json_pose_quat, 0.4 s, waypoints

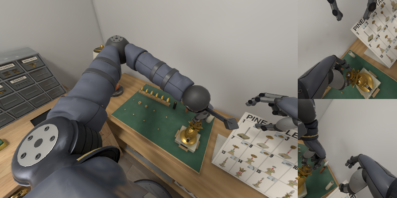R 504 -96 327, 36 36 -86, 61 61 50, 59, tips 15 10 125, 24 83 125, 7 84 125, -10 40 66, -22 39 59. L 458 44 209, 0 0 -100, -98 21 0, 7, tips 5 -32 124, 26 -62 126, 7 -44 70, -10 -42 62, -21 -41 56. Base. Camera 113 51 612, 55 44 -71, 63 -78 0
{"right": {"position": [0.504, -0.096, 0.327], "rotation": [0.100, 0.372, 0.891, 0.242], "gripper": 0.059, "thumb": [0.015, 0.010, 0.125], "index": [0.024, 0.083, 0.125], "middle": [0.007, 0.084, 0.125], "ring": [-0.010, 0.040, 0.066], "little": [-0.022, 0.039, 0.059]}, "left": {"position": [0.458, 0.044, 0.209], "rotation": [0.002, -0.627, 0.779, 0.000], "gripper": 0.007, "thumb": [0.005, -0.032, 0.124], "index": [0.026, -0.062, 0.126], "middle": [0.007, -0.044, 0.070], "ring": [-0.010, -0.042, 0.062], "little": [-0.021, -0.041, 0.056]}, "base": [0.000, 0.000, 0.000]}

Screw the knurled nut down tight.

{"right": {"position": [0.504, -0.095, 0.327], "gripper": 0.058, "thumb": [0.016, 0.010, 0.125], "middle": [0.007, 0.083, 0.126], "little": [-0.021, 0.039, 0.059]}, "left": {"position": [0.458, 0.045, 0.209], "gripper": 0.004, "thumb": [-0.003, -0.033, 0.124], "index": [0.032, -0.062, 0.125], "little": [-0.021, -0.041, 0.055]}}
